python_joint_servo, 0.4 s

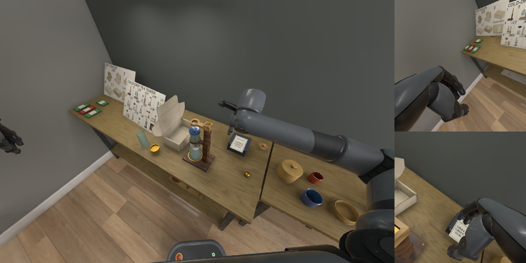R joints 43 66 -47 125 45 -87 94, 564 -195 1059, -2 18 -98, 87 -48 -11, 59, tips 17 9 123, 27 84 124, 6 84 124, -13 40 66. L joints -32 77 38 115 57 -75 49, 442 595 1133, 1 0 -100, -77 -64 -1, 20, tips 17 -29 124, 25 -65 124, 6 -65 125, -13 -41 67. Torso joints 734. Base. Head -4 46. Camera 131 -4 1490, 69 -4 -72, -6 -100 0
right.servo_j([0.752, 1.158, -0.824, 2.180, 0.784, -1.516, 1.648])
right.gripper.move(0.059)
right.move_thumb(0.017, 0.009, 0.123)
right.move_index(0.027, 0.084, 0.124)
right.move_middle(0.006, 0.084, 0.124)
right.move_ring(-0.013, 0.040, 0.066)
left.servo_j([-0.556, 1.337, 0.670, 2.010, 1.000, -1.310, 0.859])
left.gripper.move(0.020)
left.move_thumb(0.017, -0.029, 0.124)
left.move_index(0.025, -0.065, 0.124)
left.move_middle(0.006, -0.065, 0.125)
left.move_ring(-0.013, -0.041, 0.067)
torso.move(0.734)
base.move(0.000, 0.000, 0.000)
head.move(-0.063, 0.801)

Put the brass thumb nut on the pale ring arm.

right.servo_j([0.544, 1.281, -0.909, 2.208, 0.580, -1.310, 1.647])
right.move_middle(0.006, 0.085, 0.124)
right.move_ring(-0.013, 0.040, 0.067)
left.servo_j([-0.556, 1.337, 0.669, 2.009, 0.999, -1.309, 0.858])
left.move_thumb(0.017, -0.028, 0.124)
left.move_index(0.025, -0.064, 0.124)
left.move_middle(0.006, -0.066, 0.125)
left.move_ring(-0.013, -0.041, 0.066)
